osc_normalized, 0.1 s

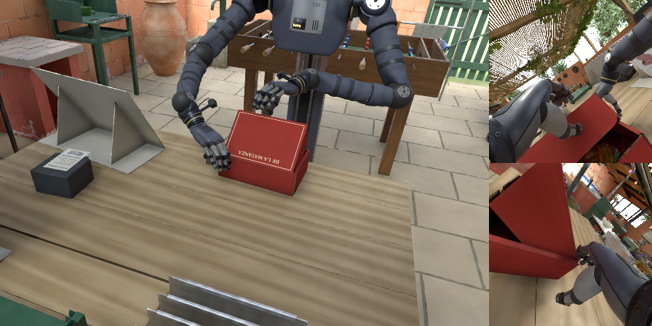R 636 -120 827, 10 22 -97, 39 89 24, 78, tips 15 1 124, 21 94 126, 4 93 125, -13 93 122, -27 93 108. L 504 -28 979, 63 -30 -71, -64 31 -70, 53, tips 15 -13 125, 21 -81 125, 4 -81 125, -13 -81 121, -27 -83 109. Base. Camera 1514 290 1422, -80 -29 -52, -37 93 5

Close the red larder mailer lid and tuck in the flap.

[0.000, 0.000, 0.000, 0.000, 0.000, 0.000, -0.62, 0.000, 0.000, 0.000, 0.000, 0.000, 0.000, 0.000, 0.000, 0.000, 0.000, 0.000, 0.000, 0.000, 0.000, 0.000, 0.000, 0.003, -0.044, -0.017, -0.049, 0.001, -0.11, 0.000, 0.000, 0.000, 0.000, 0.000, 0.000, 0.000, 0.000, 0.000, 0.000, 0.000, 0.000, 0.000, 0.000, 0.000, 0.000, 0.000, 0.000]
